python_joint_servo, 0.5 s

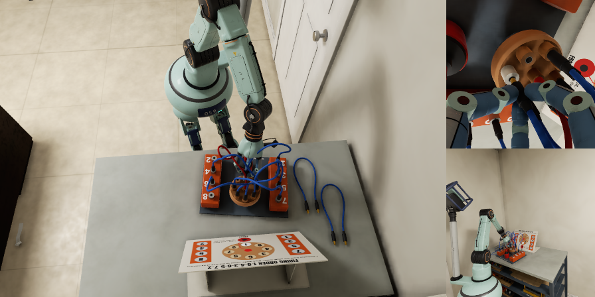R joints -1 13 116 -38 29 73, 491 -62 143, 33 -28 -90, 68 -59 44, 8, tips 0 -11 145, 12 6 146, -9 5 144. Torso joints 272. Base. Camera 906 -359 1213, -44 21 -87, 44 90 0
arm.servo_j([-0.023, 0.224, 2.019, -0.657, 0.503, 1.273])
arm.gripper.move(0.008)
arm.move_thumb(0.000, -0.011, 0.145)
arm.move_index(0.012, 0.006, 0.146)
arm.move_middle(-0.009, 0.005, 0.144)
torso.move(0.272)
base.move(0.000, 0.000, 0.000)

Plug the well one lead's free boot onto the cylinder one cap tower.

arm.servo_j([-0.025, 0.235, 2.024, -0.674, 0.491, 1.295])
arm.gripper.move(0.029)
arm.move_thumb(0.000, 0.016, 0.127)
arm.move_index(-0.023, -0.013, 0.115)
arm.move_middle(0.022, -0.012, 0.116)
